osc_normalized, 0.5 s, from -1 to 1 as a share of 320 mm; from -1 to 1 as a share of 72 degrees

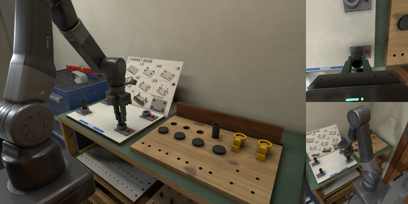R 405 18 77, 1 0 -100, 1 -100 0, 28. Base. Camera -50 -575 443, 69 61 -37, 65 -76 -4

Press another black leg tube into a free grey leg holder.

[0.005, 0.000, 0.034, 0.000, 0.000, 0.000, 1.00, 0.000, 0.000, 0.000]
